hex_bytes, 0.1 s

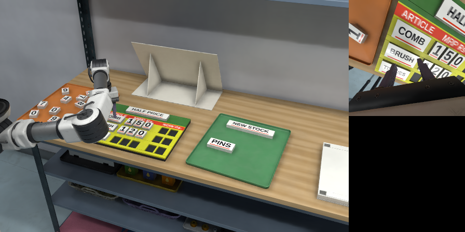R -292 844 1299, 1 100 0, 95 -1 31, 54. Base. Camera 1801, -1 55 84, 100 1 0

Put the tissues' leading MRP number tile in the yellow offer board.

85B7817FF7FC80C8E0823800800800
